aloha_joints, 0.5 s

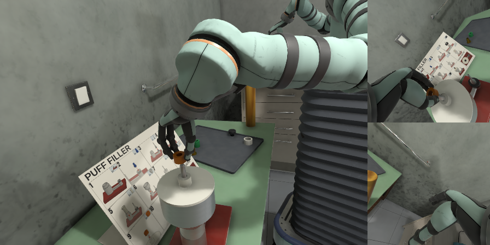R joints 41 63 -20 143 102 -129 112, 377 -222 398, 0 0 -100, 100 0 0, 81, tips 13 -10 103, 18 89 104, 3 90 105. L joints -27 59 53 72 113 -90 -22, 198 728 285, 0 0 -100, -100 -4 0, 18, tips 13 -25 104, 17 -54 105, 4 -56 105. Torso joints 317. Base. Camera -59 957 489, 66 -65 -38, -73 -67 -13
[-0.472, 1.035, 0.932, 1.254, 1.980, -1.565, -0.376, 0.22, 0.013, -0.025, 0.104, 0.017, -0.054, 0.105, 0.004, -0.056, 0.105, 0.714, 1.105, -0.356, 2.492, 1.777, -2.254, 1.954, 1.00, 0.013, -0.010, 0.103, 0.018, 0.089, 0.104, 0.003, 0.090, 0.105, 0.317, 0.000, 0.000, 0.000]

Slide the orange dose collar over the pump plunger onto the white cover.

[-0.472, 1.016, 0.934, 1.264, 1.975, -1.554, -0.388, 0.04, 0.012, -0.035, 0.101, 0.017, -0.048, 0.103, 0.004, -0.052, 0.104, 0.714, 1.105, -0.356, 2.492, 1.777, -2.254, 1.954, 1.00, 0.013, -0.010, 0.103, 0.018, 0.089, 0.104, 0.003, 0.090, 0.105, 0.317, 0.000, 0.000, 0.000]
